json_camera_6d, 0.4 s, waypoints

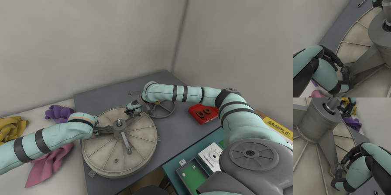R -72 98 617, -3 73 68, -99 -12 8, 11, tips 14 23 90, 15 55 92, 6 36 62. L -233 154 544, -3 73 68, 33 65 -69, 11, tips 14 -23 91, 15 -56 92, 6 -37 62. Base. Head -30 38. Camera 561, 4 -73 -68
{"right": {"position": [-0.072, 0.098, 0.617], "rotation": [-0.142, 0.674, -0.725, -0.989, -0.119, 0.083], "gripper": 0.011, "thumb": [0.014, 0.023, 0.090], "index": [0.015, 0.055, 0.092], "middle": [0.006, 0.036, 0.062]}, "left": {"position": [-0.233, 0.154, 0.544], "rotation": [0.943, -0.202, 0.264, 0.331, 0.648, -0.686], "gripper": 0.011, "thumb": [0.014, -0.023, 0.091], "index": [0.015, -0.056, 0.092], "middle": [0.006, -0.037, 0.062]}, "base": [0.000, 0.000, 0.000], "head": [-0.517, 0.666]}

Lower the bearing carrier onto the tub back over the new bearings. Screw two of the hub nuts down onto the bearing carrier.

{"right": {"position": [-0.074, 0.097, 0.615], "rotation": [0.581, 0.571, -0.581, -0.813, 0.368, -0.451], "gripper": 0.003, "thumb": [0.014, 0.027, 0.090], "index": [0.015, 0.049, 0.092], "middle": [0.006, 0.036, 0.062]}, "left": {"position": [-0.232, 0.154, 0.544], "rotation": [0.450, -0.589, 0.671, 0.892, 0.338, -0.302], "gripper": 0.003, "thumb": [0.014, -0.026, 0.091], "index": [0.015, -0.049, 0.092], "middle": [0.006, -0.037, 0.062]}, "base": [0.000, 0.000, 0.000], "head": [-0.519, 0.665]}
